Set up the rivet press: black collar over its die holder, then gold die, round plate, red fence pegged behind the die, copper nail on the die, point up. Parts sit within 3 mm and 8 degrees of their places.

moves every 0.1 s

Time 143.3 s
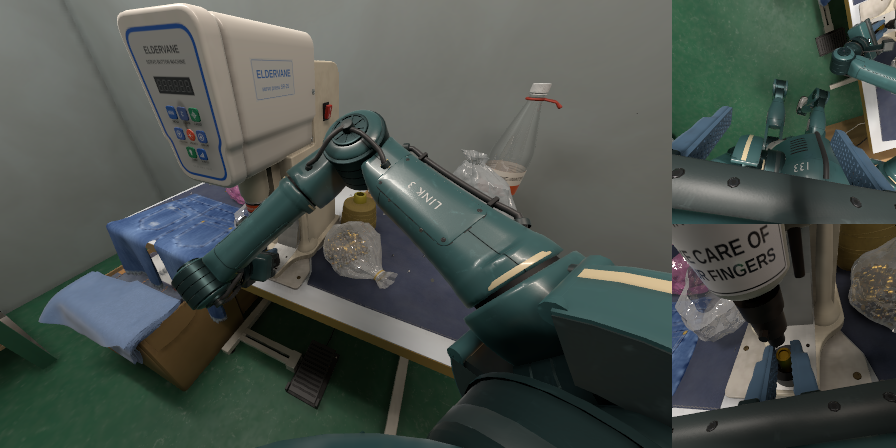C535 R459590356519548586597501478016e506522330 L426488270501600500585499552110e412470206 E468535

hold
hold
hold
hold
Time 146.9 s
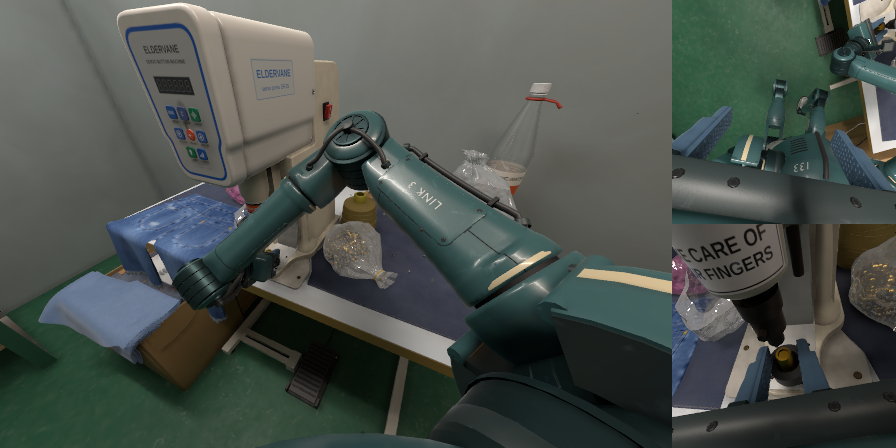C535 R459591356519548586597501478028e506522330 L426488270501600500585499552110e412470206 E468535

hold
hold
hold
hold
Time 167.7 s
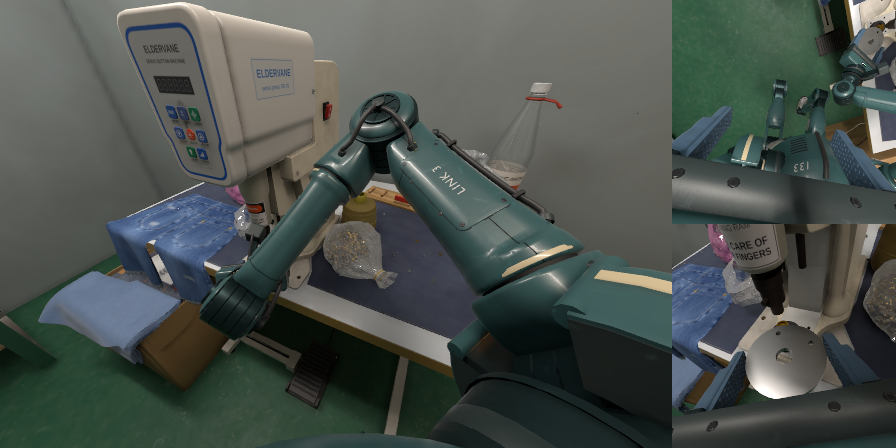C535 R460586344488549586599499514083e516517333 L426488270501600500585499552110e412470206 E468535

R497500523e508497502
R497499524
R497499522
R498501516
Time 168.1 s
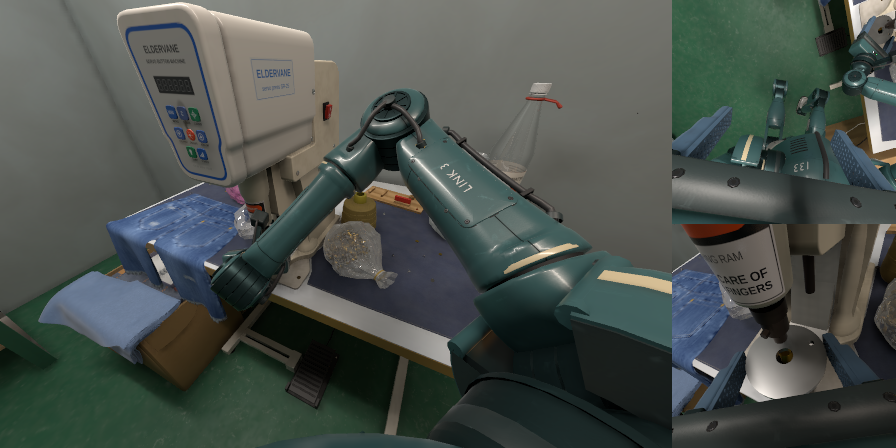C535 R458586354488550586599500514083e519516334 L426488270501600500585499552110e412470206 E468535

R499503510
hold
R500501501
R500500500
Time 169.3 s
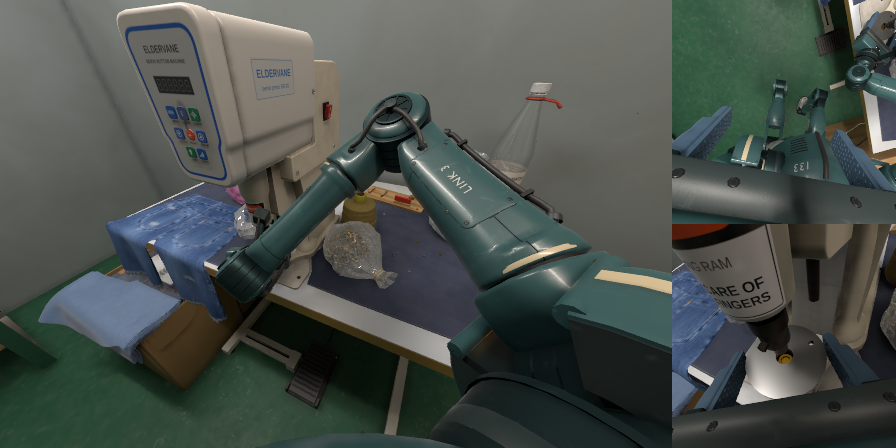C535 R458587356488550586599500514083e520517335 L426488270501600500585499552110e412470206 E468535

hold
hold
hold
hold
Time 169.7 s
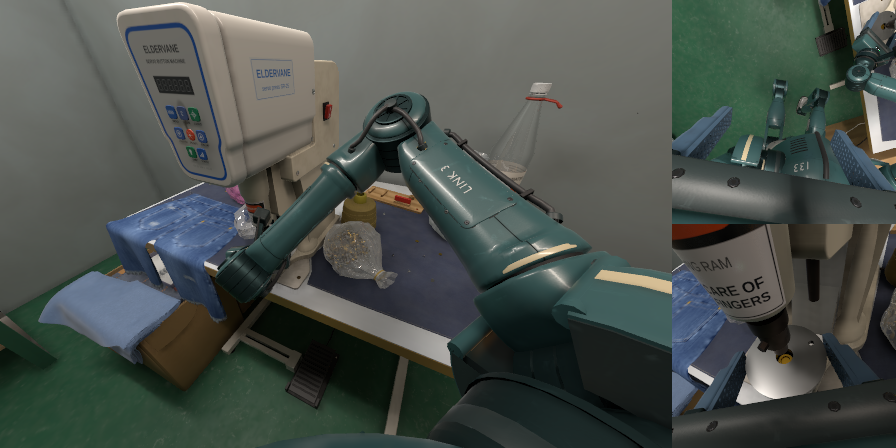C535 R458587356488550586599500514083e520517335 L426488270501600500585499552110e412470206 E468535

hold
hold
hold
hold
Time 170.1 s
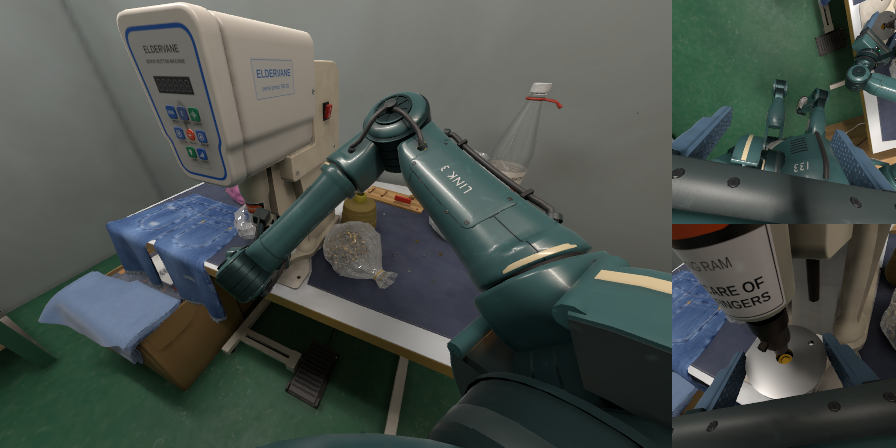C535 R458587356488550586599500514083e520517335 L426488270501600500585499552110e412470206 E468535

hold
hold
hold
R500499499
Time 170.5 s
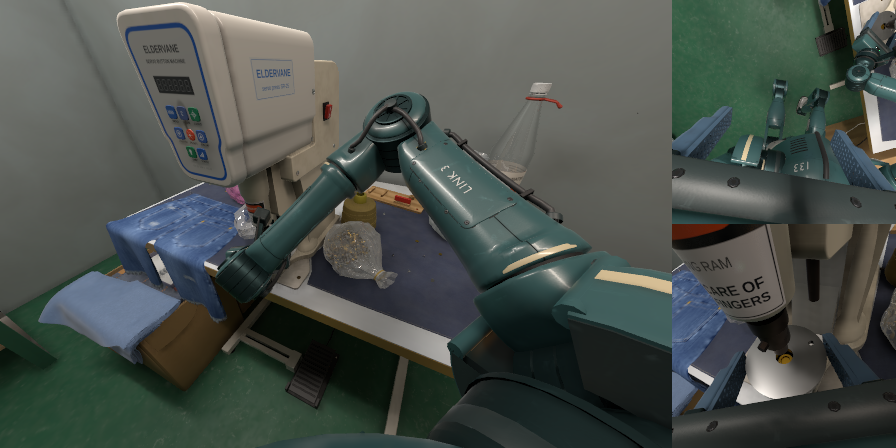C535 R458587356488550586599500514083e520517335 L426488270501600500585499552110e412470206 E468535

R500500498
R500501499
R500503500
R500505500
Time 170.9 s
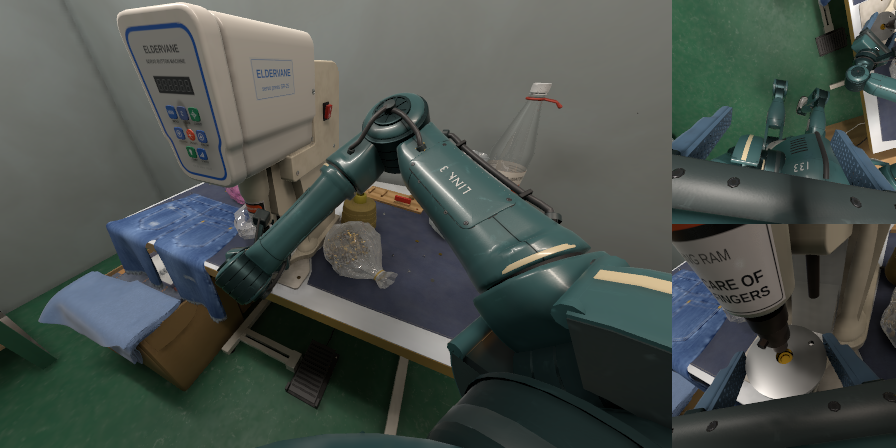C535 R458588356488550586599500514083e520518335 L426488270501600500585499552110e412470206 E468535

R500507499
R500507500
R500506500
R500506500
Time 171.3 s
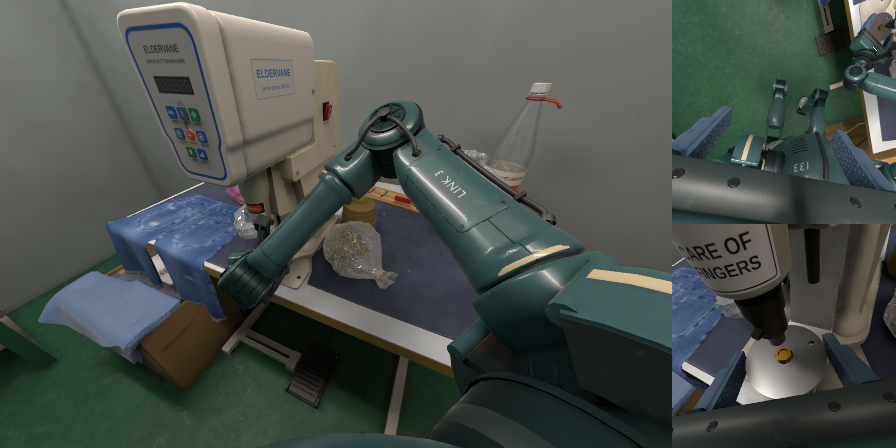C535 R458591356488550586599500514083e519520335 L426488270501600500585499552110e412470206 E468535

R500505500
R500503500
R500501499
hold
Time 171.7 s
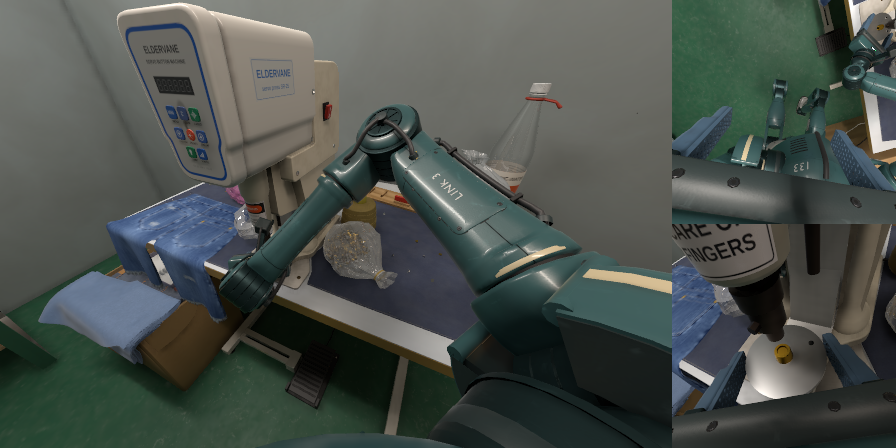C535 R458592356488549586599499514083e518521335 L426488270501600500585499552110e412470206 E468535

hold
hold
hold
hold
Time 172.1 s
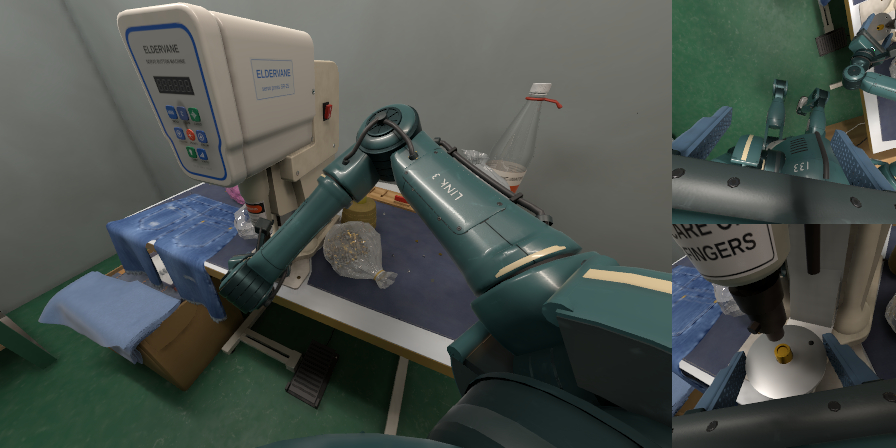C535 R458592356488549586599499514083e518521335 L426488270501600500585499552110e412470206 E468535

hold
hold
hold
hold
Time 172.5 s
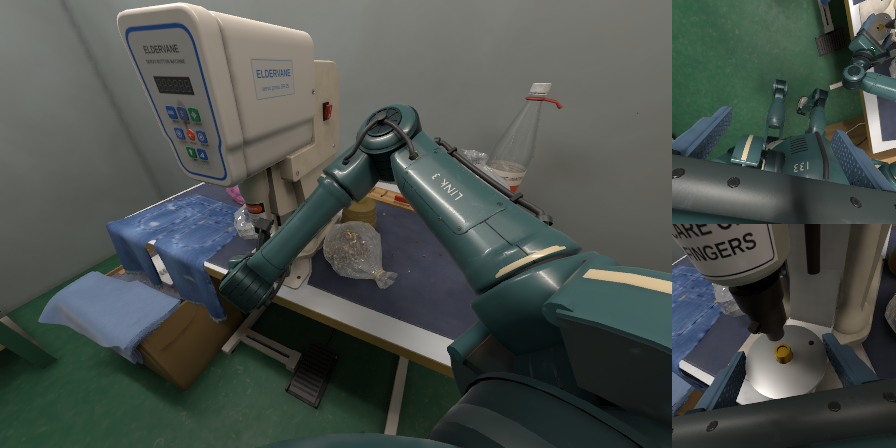C535 R458592356488549586599499514083e518521335 L426488270501600500585499552110e412470206 E468535

R500501500500500500513
hold
R500501500
hold
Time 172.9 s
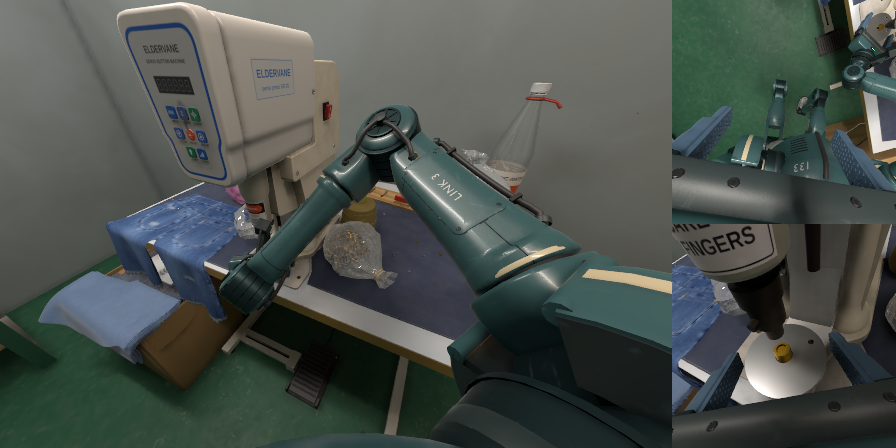C535 R458593356488549586599499514096e518521335 L426488270501600500585499552110e412470206 E468535

hold
hold
hold
hold
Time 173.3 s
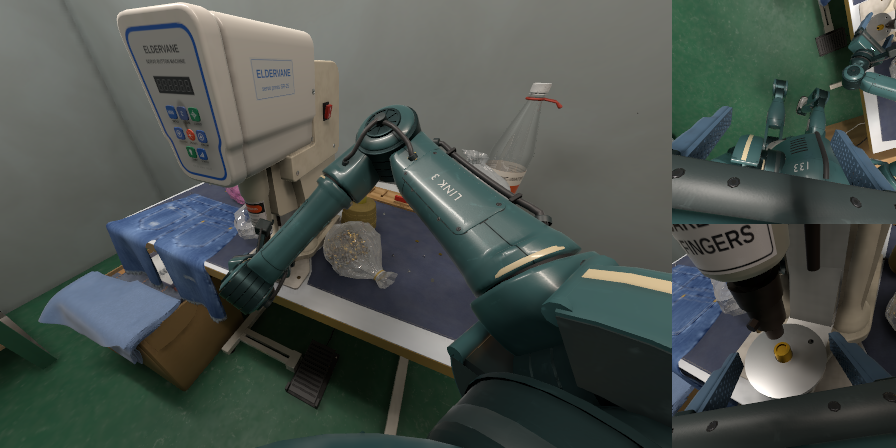C535 R458593356488549586599499514096e518521335 L426488270501600500585499552110e412470206 E468535

hold
hold
hold
hold
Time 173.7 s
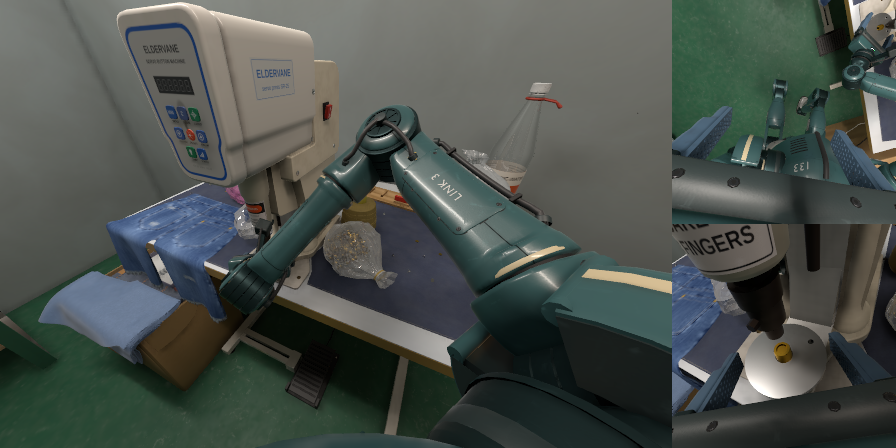C535 R458593356488549586599499514096e518521335 L426488270501600500585499552110e412470206 E468535

hold
hold
hold
hold
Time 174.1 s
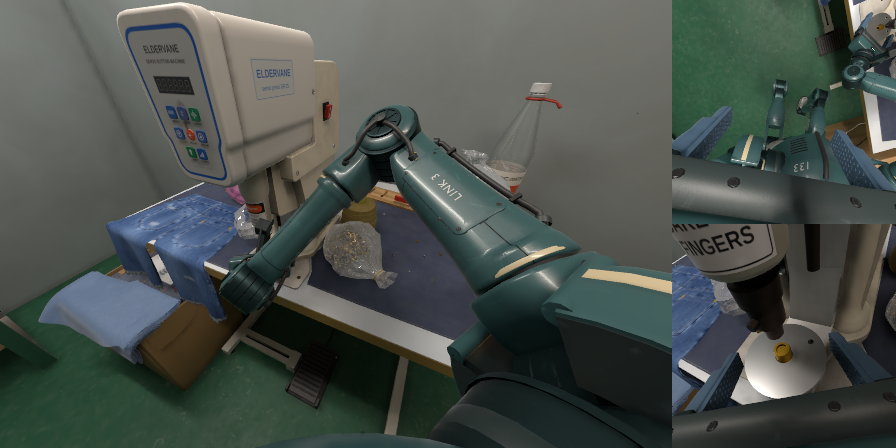C535 R458593356488549586599499514096e518521335 L426488270501600500585499552110e412470206 E468535

hold
hold
hold
hold
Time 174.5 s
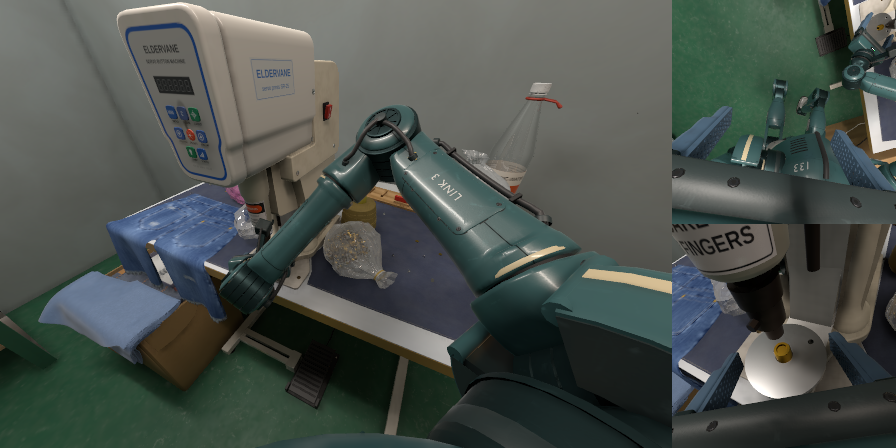C535 R458593356488549586599499514096e518521335 L426488270501600500585499552110e412470206 E468535

hold
hold
hold
hold
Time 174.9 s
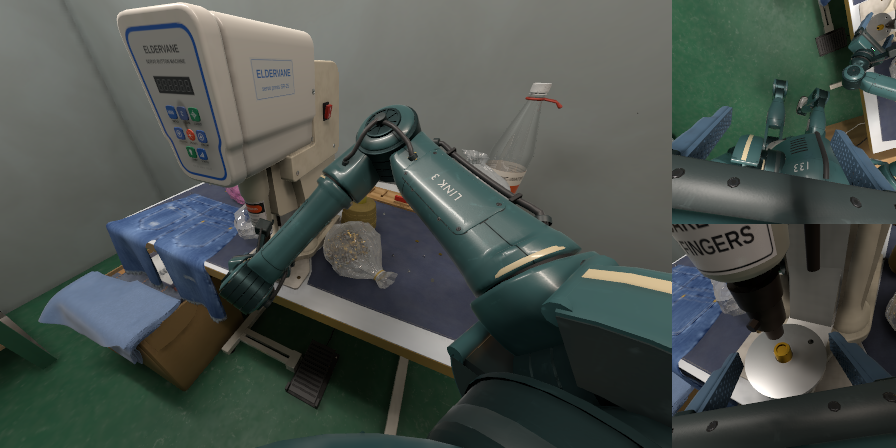C535 R458593356488549586599499514096e518521335 L426488270501600500585499552110e412470206 E468535

hold
hold
hold
hold
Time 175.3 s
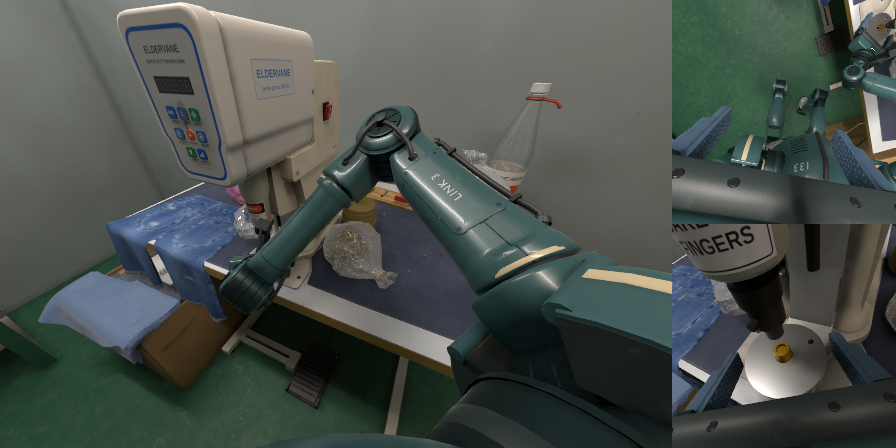C535 R458593356488549586599499514096e518521335 L426488270501600500585499552110e412470206 E468535

hold
hold
hold
hold
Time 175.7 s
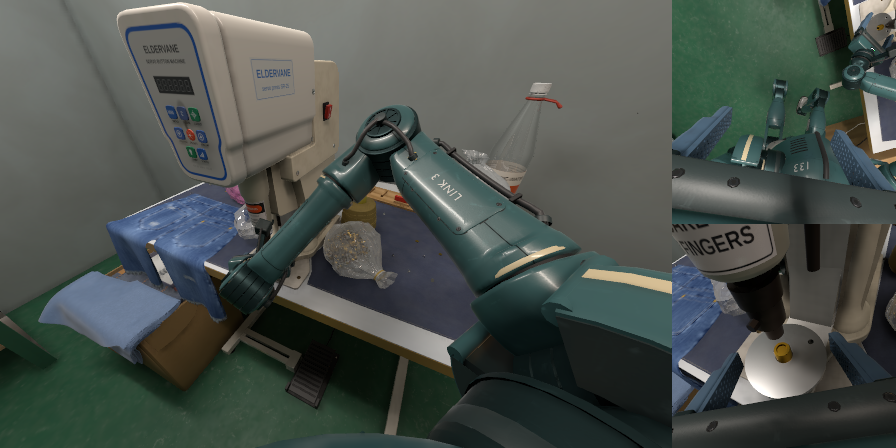C535 R458593356488549586599499514096e518521335 L426488270501600500585499552110e412470206 E468535

hold
hold
hold
hold
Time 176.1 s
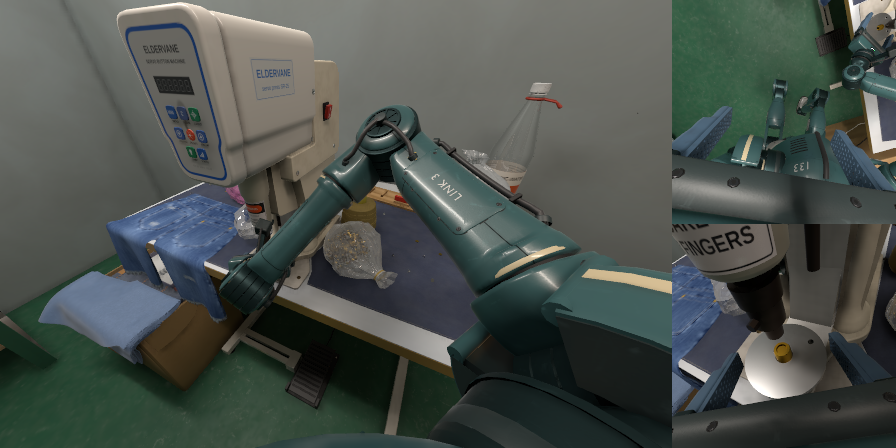C535 R458593356488549586599499514096e518521335 L426488270501600500585499552110e412470206 E468535

hold
hold
hold
hold
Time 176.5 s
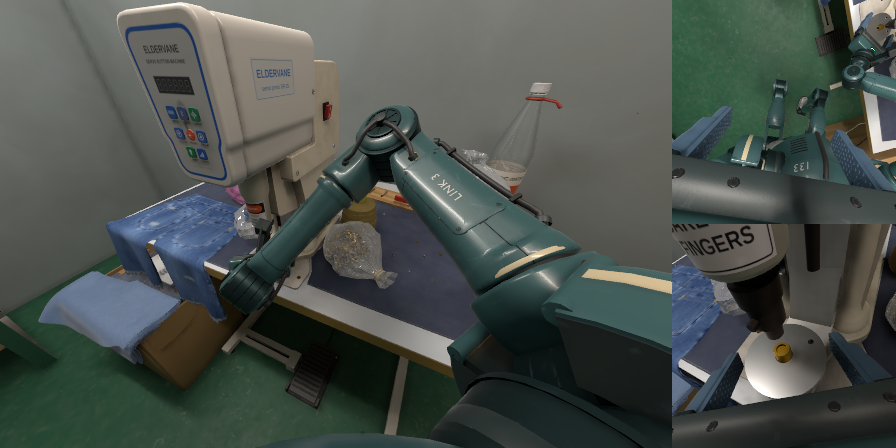C535 R458593356488549586599499514096e518521335 L426488270501600500585499552110e412470206 E468535

hold
hold
hold
hold
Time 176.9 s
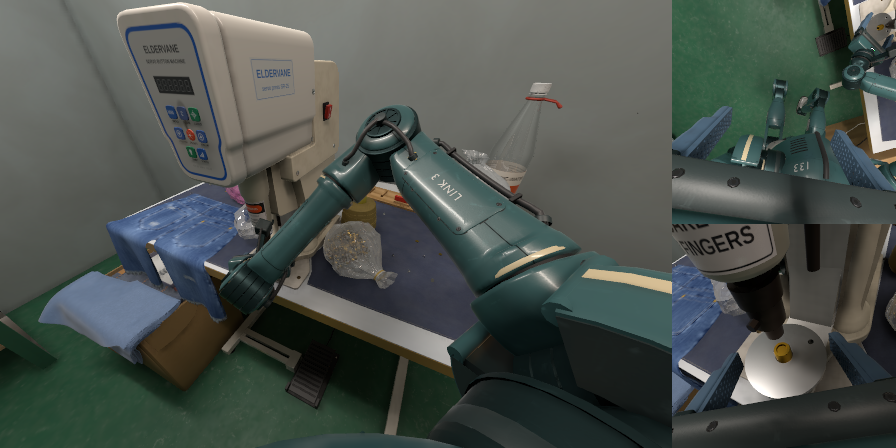C535 R458593356488549586599499514096e518521335 L426488270501600500585499552110e412470206 E468535

hold
hold
hold
hold
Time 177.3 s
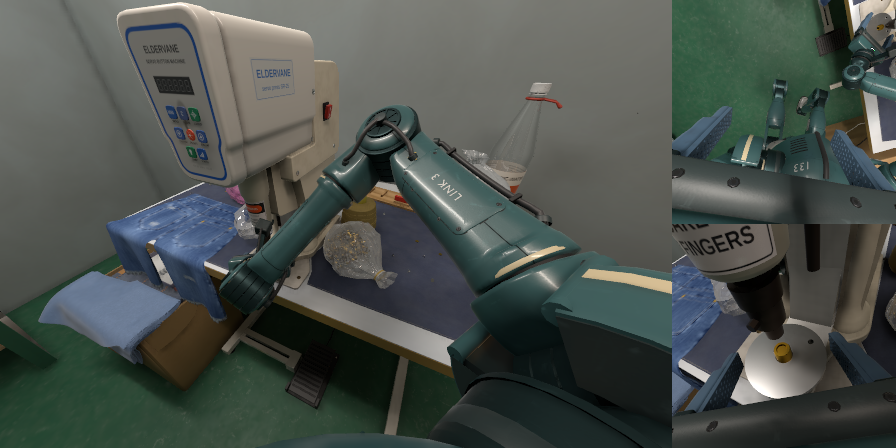C535 R458593356488549586599499514096e518521335 L426488270501600500585499552110e412470206 E468535

hold
hold
hold
hold
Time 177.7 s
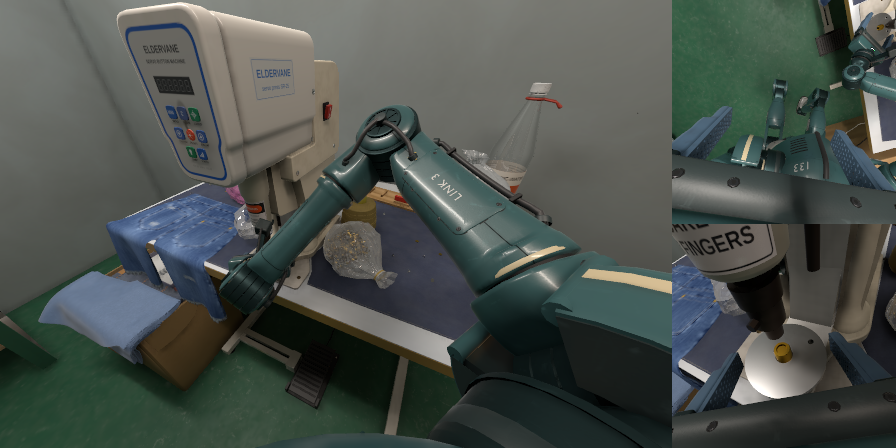C535 R458593356488549586599499514096e518521335 L426488270501600500585499552110e412470206 E468535

hold
hold
hold
hold
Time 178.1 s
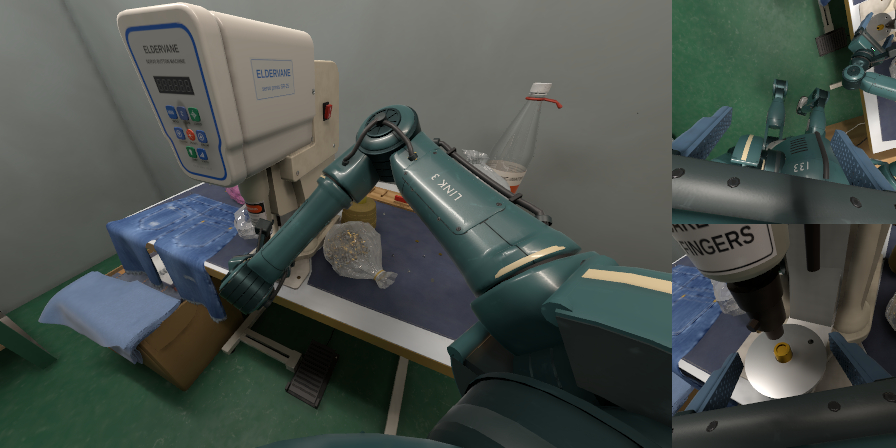C535 R458593356488549586599499514096e518521335 L426488270501600500585499552110e412470206 E468535

hold
hold
hold
hold
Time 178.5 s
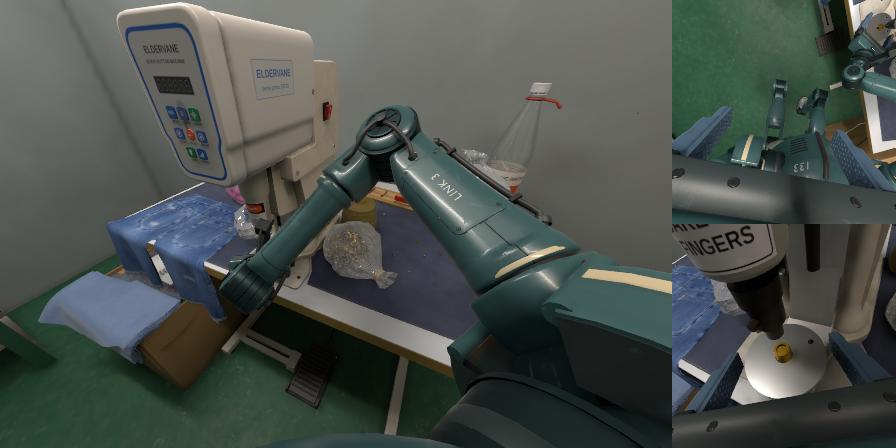C535 R458593356488549586599499514096e518521335 L426488270501600500585499552110e412470206 E468535

hold
hold
hold
hold
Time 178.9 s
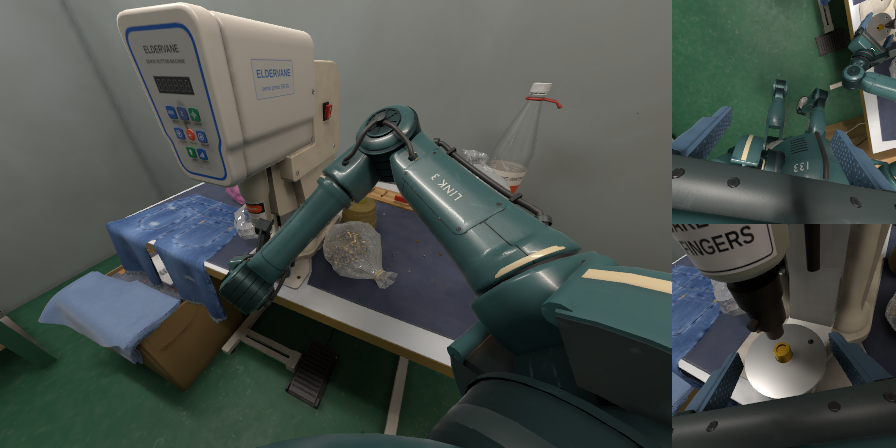C535 R458593356488549586599499514096e518521335 L426488270501600500585499552110e412470206 E468535

hold
hold
hold
hold
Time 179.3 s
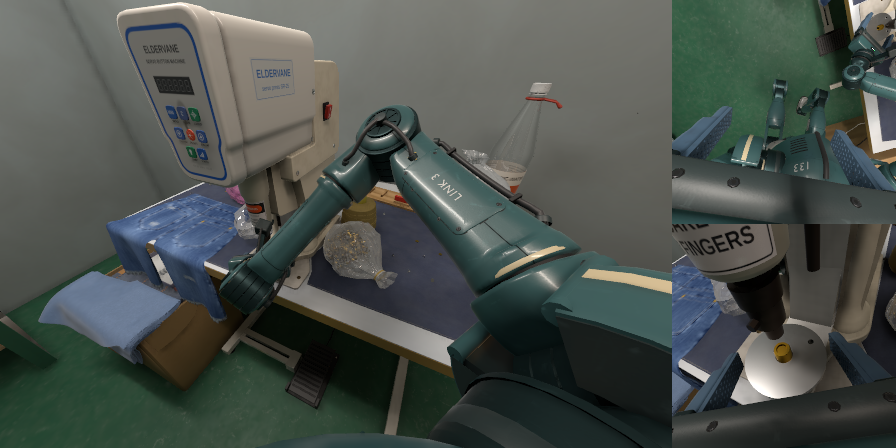C535 R458593356488549586599499514096e518521335 L426488270501600500585499552110e412470206 E468535

hold
hold
hold
hold
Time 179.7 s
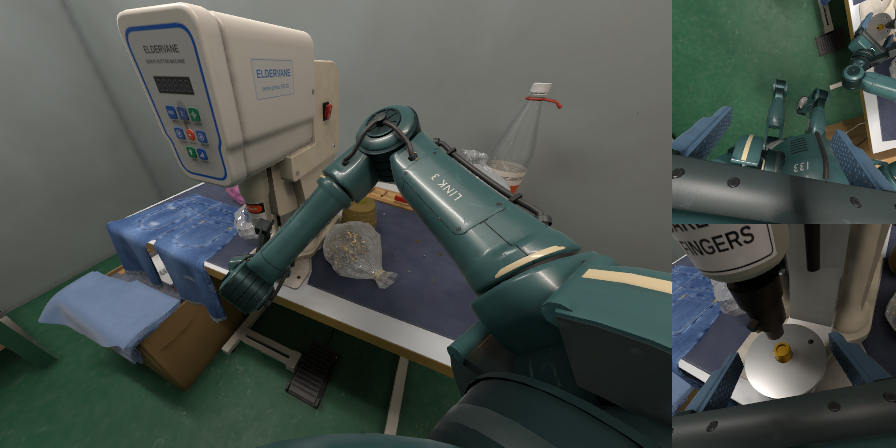C535 R458593356488549586599499514096e518521335 L426488270501600500585499552110e412470206 E468535

hold
hold
hold
hold
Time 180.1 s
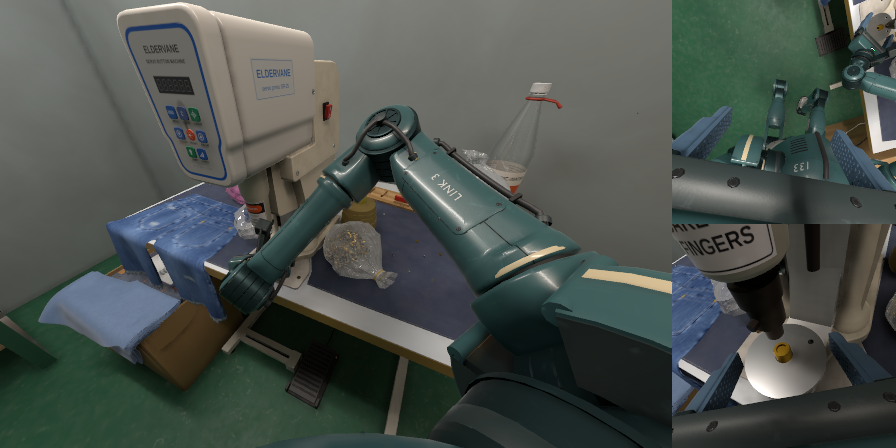C535 R458593356488549586599499514096e518521335 L426488270501600500585499552110e412470206 E468535

hold
hold
hold
hold
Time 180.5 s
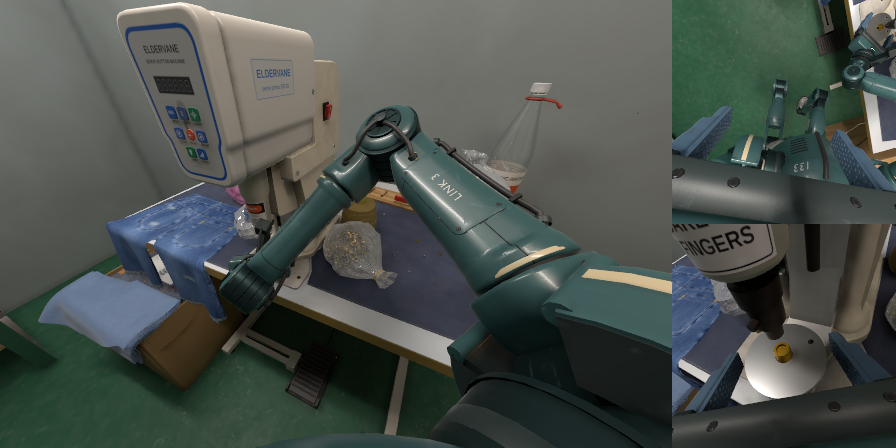C535 R458593356488549586599499514096e518521335 L426488270501600500585499552110e412470206 E468535

hold
hold
hold
hold
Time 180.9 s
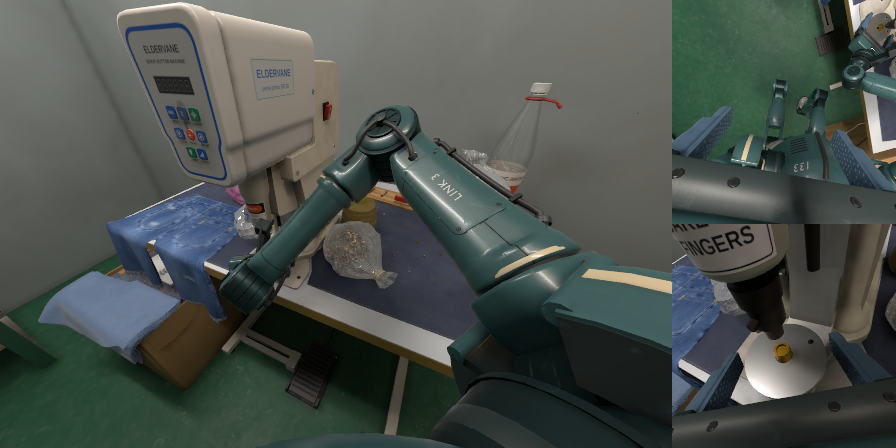C535 R458593356488549586599499514096e518521335 L426488270501600500585499552110e412470206 E468535

hold
hold
hold
hold
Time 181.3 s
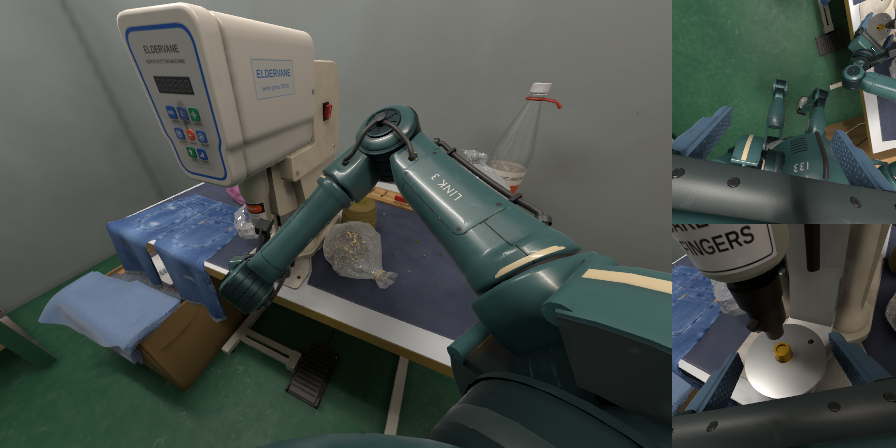C535 R458593356488549586599499514096e518521335 L426488270501600500585499552110e412470206 E468535

hold
hold
hold
hold
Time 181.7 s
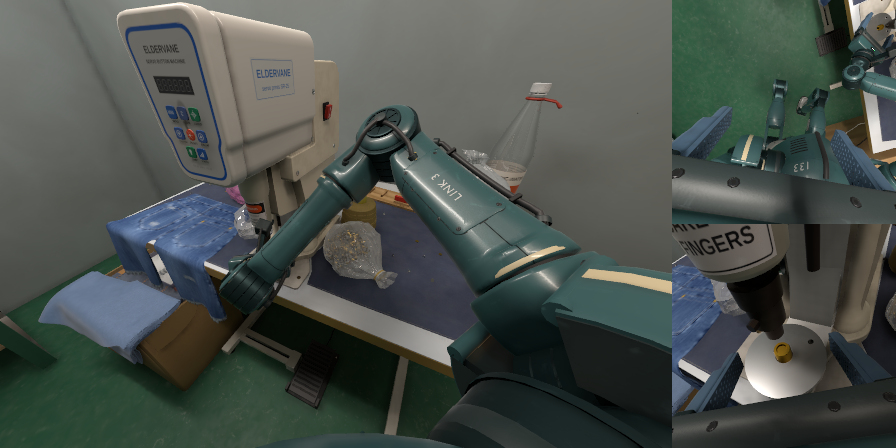C535 R458593356488549586599499514096e518521335 L426488270501600500585499552110e412470206 E468535

hold
hold
hold
hold
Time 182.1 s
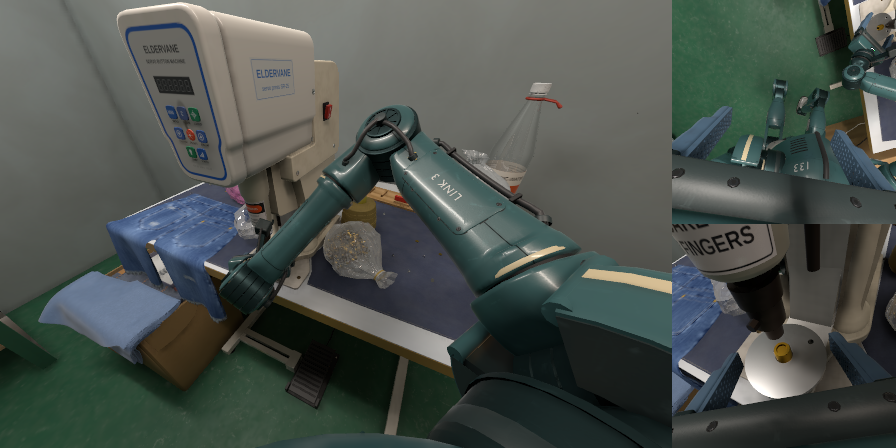C535 R458593356488549586599499514096e518521335 L426488270501600500585499552110e412470206 E468535

hold
hold
hold
hold
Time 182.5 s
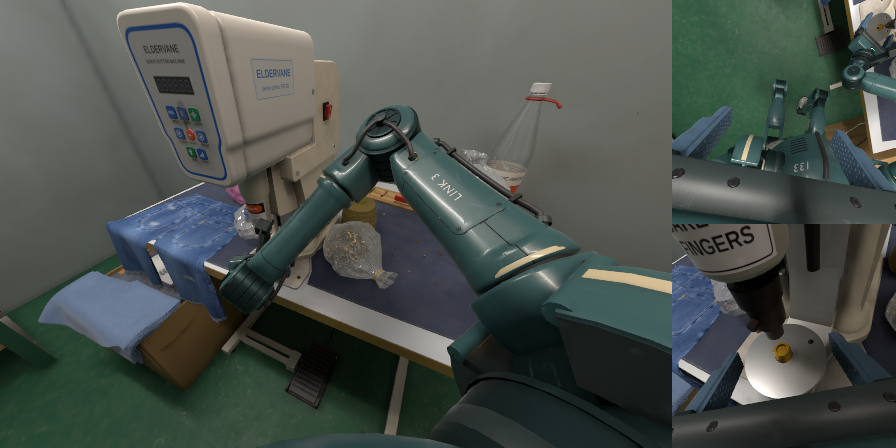C535 R458593356488549586599499514096e518521335 L426488270501600500585499552110e412470206 E468535

hold
hold
hold
hold
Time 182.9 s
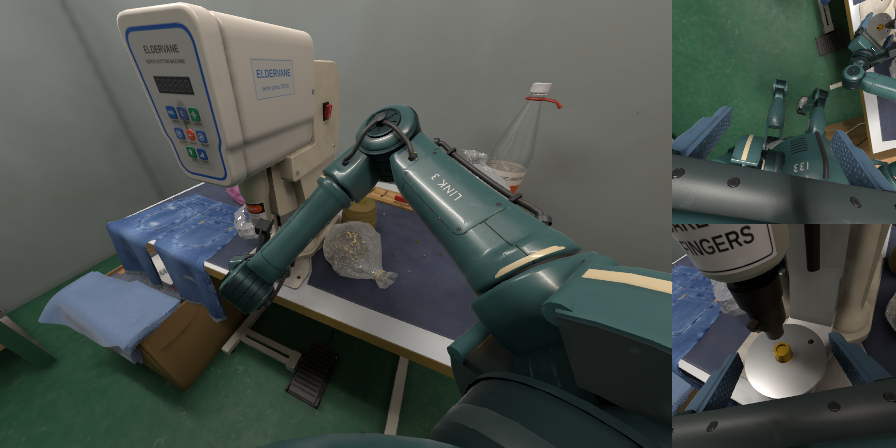C535 R458593356488549586599499514096e518521335 L426488270501600500585499552110e412470206 E468535

hold
hold
R502495490
R504489480e497491496
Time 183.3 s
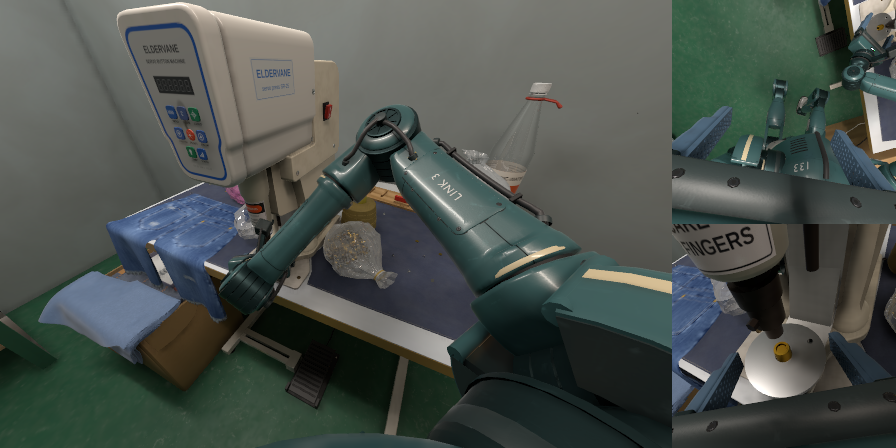C535 R458592355488549586599499514096e518521335 L426488270501600500585499552110e412470206 E468535

R509482473e499485495
R515476473e505482496
R525470475499501500500e515479498
R533466479499502500491e524477498
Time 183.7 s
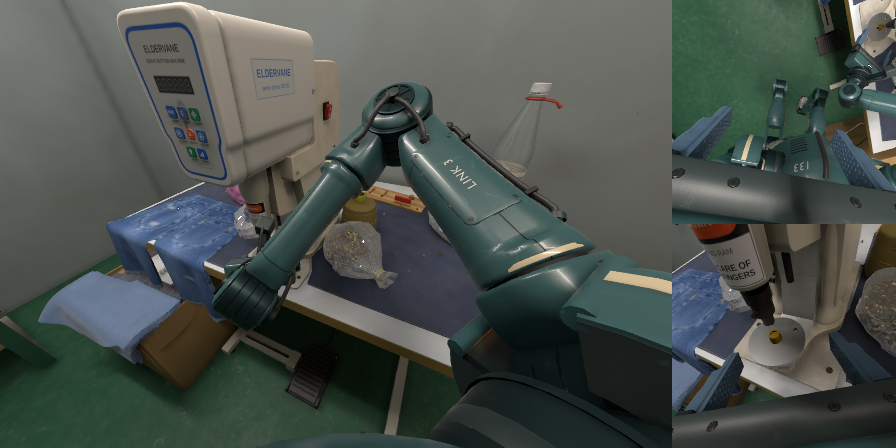C535 R463584344488549586599499515096e520513334 L426488270501600500585499552110e412470206 E468535

R539465487500505500500e531477499
R544466497500508500484e538479498
R547469508500510500500e545482498
R548474518500512500491e550488498
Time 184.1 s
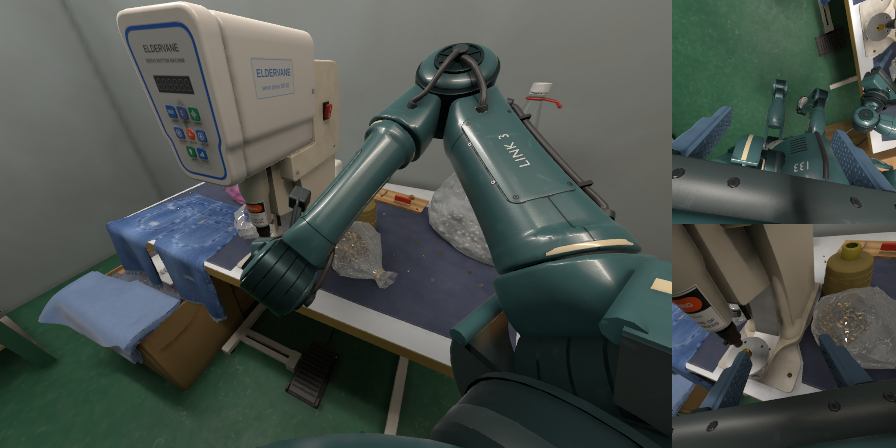C535 R483568341496550587600500505075e536504333 L426488270501600500585499552110e412470206 E468535

R547479527501513500500e554494498
R544485534500511500500e555502495
R540491540500509500500e554507494
R537495543500509500500
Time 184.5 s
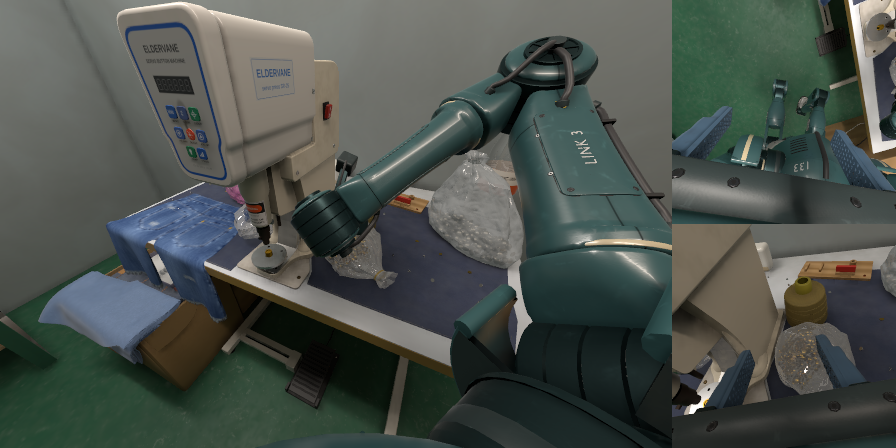C535 R499561352508550586600500490069e560504331 L426488270501600500585499552110e412470206 E468535

R535497545501508499500
R535498545501507499500
R535498545500507500500e537527494
R535497545500507500500e533532495
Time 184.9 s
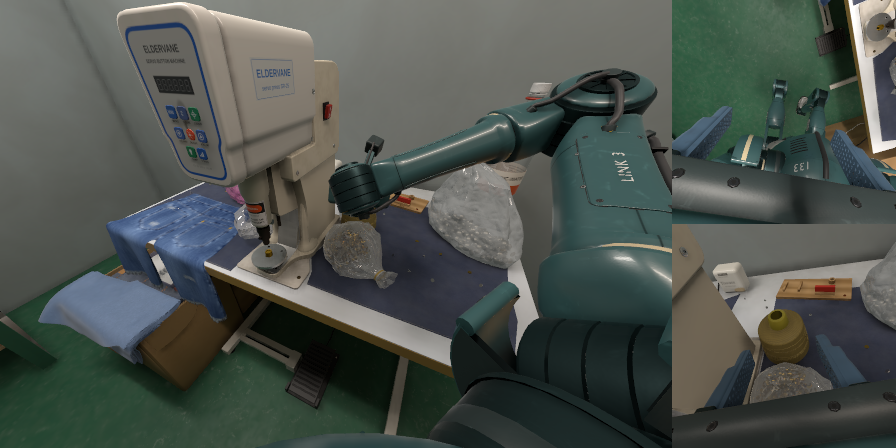C535 R516560373519550585598500478069e578513328 L426488270501600500585499552110e412470206 E468535

R535498546501507500500e526528495
R534498545501507500500e519522495
R533501543500508500500e512516497
R533504543500508500500e508511498
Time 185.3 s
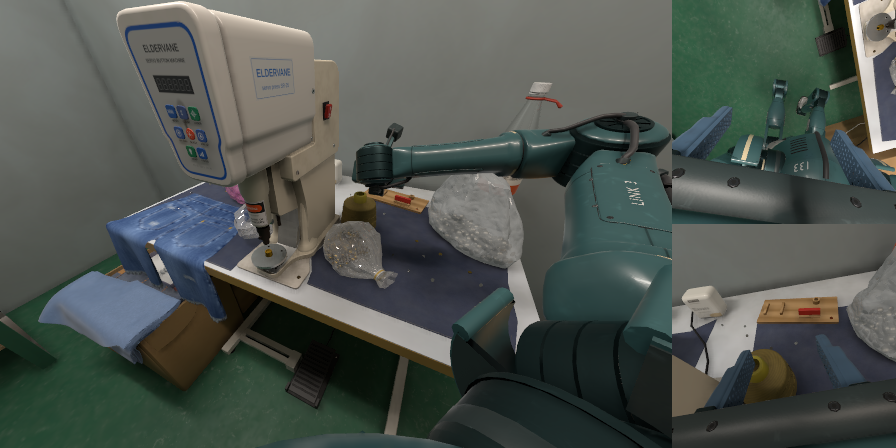C535 R531560392528550582594500467069e587522326 L426488270501600500585499552110e412470206 E468535

R530509541501507500500e501506501
R527515539501507500500
R523521536500507500500
R521525533500507500500
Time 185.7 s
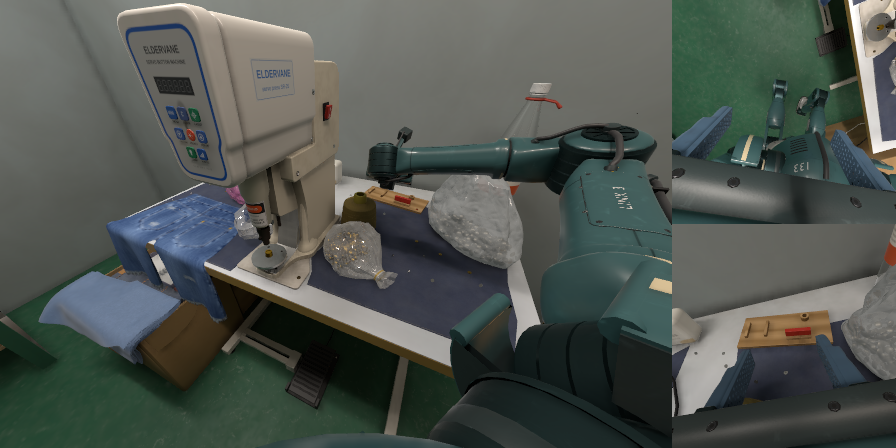C535 R543566409537550578590500457069e586525328 L426489270501600500585499552110e412470206 E468535

R519527531500507500500
R518529530500507500500e485512511
R516530529500507500500
R515530527501507501500
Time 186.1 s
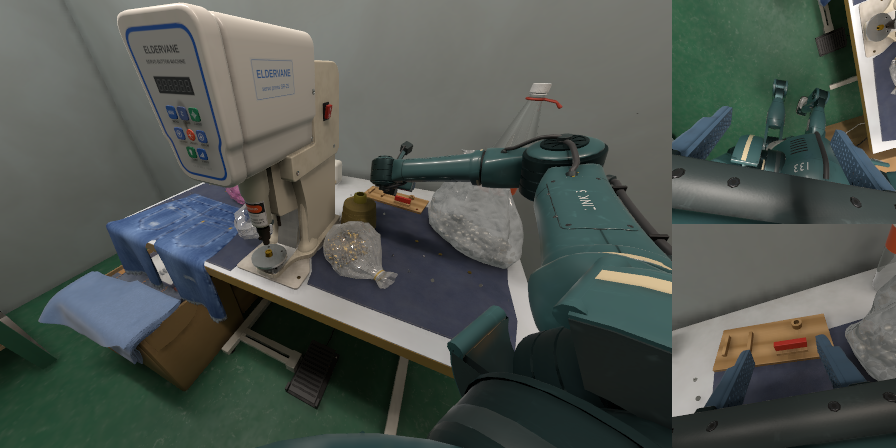C535 R552578422546550573585500447069e579530332 L426488270501600500585499552110e412470206 E468535

R512524522501505501500
R508518516500503500500
R503509508500502500500
hold
